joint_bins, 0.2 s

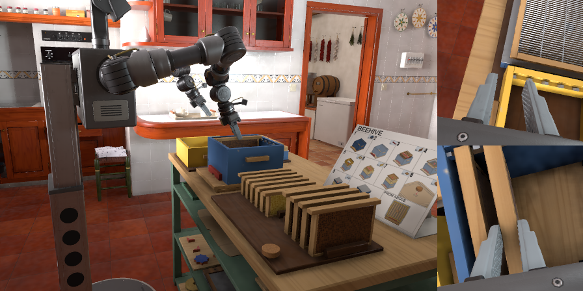R joints 109 12 -120 103 -64 -13 7, 591 -127 185, 42 -6 -91, -13 -99 0, 19. L joints 104 44 -108 111 -58 -25 -35, 630 267 236, 61 -8 -79, -13 -99 0, 30. Torso joints 825. Base. Camera -128 -1323 470, 45 86 -23, 89 -46 1

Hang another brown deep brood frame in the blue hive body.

125 128 127 127 129 126 127 80 128 128 128 128 128 128 128 71 128 128 128 128
